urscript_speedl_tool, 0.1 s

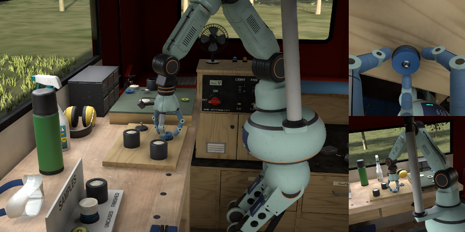R -29 565 1433, 0 100 0, 27 0 96, 52, tips 0 -34 146, 29 17 147, -30 17 146. Base. Camera 609, 0 33 94, 100 0 0

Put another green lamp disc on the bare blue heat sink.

speedl(in_tool([0.004, 0.010, -0.098, 0.00, 0.00, 0.00]), a=5)
rq_move(166)
set_thumb([0.000, 0.011, 0.000])
set_index([-0.029, -0.011, 0.001])
set_middle([0.023, -0.009, 0.000])
set_base([0.000, 0.000, 0.00])
